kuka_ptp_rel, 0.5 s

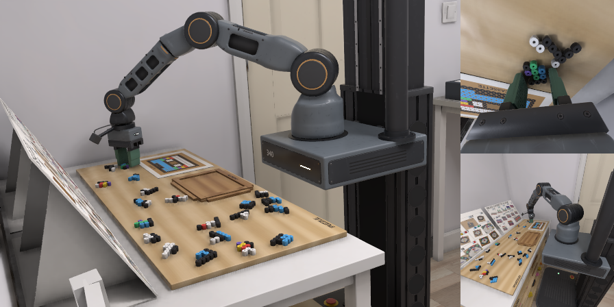R joints 42 60 68 0 52 -73, 485 -386 809, -1 0 -100, 51 -86 0, 38. Torso joints 485. Base. Camera 832 1145 1208, -40 -88 -25, -90 43 -8

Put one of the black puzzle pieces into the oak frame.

PTP_REL {A1 0.01, A2 -0.68, A3 0.24, A4 0.00, A5 0.37, A6 -0.01}
GRIP(23.5)
